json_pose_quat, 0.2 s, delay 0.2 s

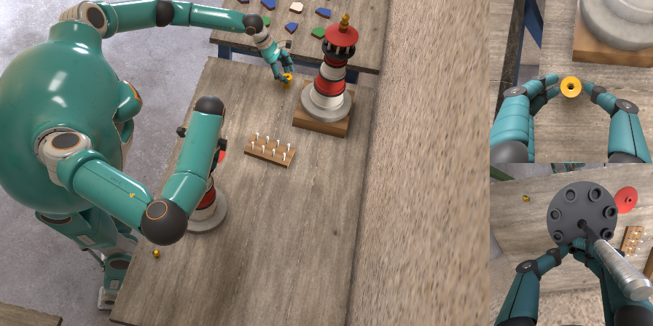R 360 -171 274, -2 4 -100, 37 93 3, 5, tips 0 -12 145, 12 10 146, -12 10 147. L 661 359 57, 54 -18 -82, -32 -95 0, 38, tips 0 28 146, 12 -27 147, -12 -27 147. Base. Camera 326 -1026 1504, 9 57 -82, 100 -9 4
{"right": {"position": [0.360, -0.171, 0.274], "rotation": [0.014, -0.189, -0.982, -0.018], "gripper": 0.005, "thumb": [0.000, -0.012, 0.145], "index": [0.012, 0.010, 0.146], "middle": [-0.012, 0.010, 0.147]}, "left": {"position": [0.661, 0.359, 0.057], "rotation": [0.047, 0.942, -0.154, 0.296], "gripper": 0.038, "thumb": [0.000, 0.028, 0.146], "index": [0.012, -0.027, 0.147], "middle": [-0.012, -0.027, 0.147]}, "base": [0.000, 0.000, 0.000]}

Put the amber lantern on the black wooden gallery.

{"right": {"position": [0.360, -0.171, 0.286], "gripper": 0.018, "thumb": [0.000, -0.020, 0.145], "index": [0.012, 0.018, 0.146], "middle": [-0.012, 0.019, 0.147]}, "left": {"position": [0.661, 0.358, 0.039], "rotation": [0.047, 0.941, -0.154, 0.297], "gripper": 0.012, "thumb": [0.000, 0.016, 0.143], "index": [0.012, -0.017, 0.145], "middle": [-0.012, -0.017, 0.145]}}
